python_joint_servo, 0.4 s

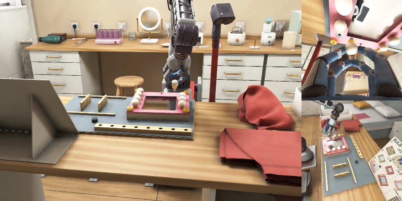R joints -7 2 115 -8 96 78, 591 0 938, -53 -21 -82, 36 -93 1, 23, tips 18 -20 146, 18 20 146, -18 6 142, -18 -6 142. Torso joints 180. Base. Camera 1786 86 1314, -92 -15 -37, -15 99 -2
arm.servo_j([-0.129, 0.037, 2.012, -0.143, 1.679, 1.362])
arm.gripper.move(0.023)
arm.move_thumb(0.018, -0.020, 0.146)
arm.move_index(0.018, 0.020, 0.146)
arm.move_middle(-0.018, 0.006, 0.142)
arm.move_ring(-0.018, -0.006, 0.142)
torso.move(0.180)
base.move(0.000, 0.000, 0.000)

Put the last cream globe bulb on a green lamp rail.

arm.servo_j([-0.210, 0.010, 2.110, -0.079, 1.621, 1.456])
arm.gripper.move(0.008)
arm.move_thumb(0.018, -0.003, 0.140)
arm.move_index(0.018, -0.005, 0.136)
arm.move_middle(-0.018, -0.003, 0.137)
arm.move_ring(-0.018, 0.002, 0.137)
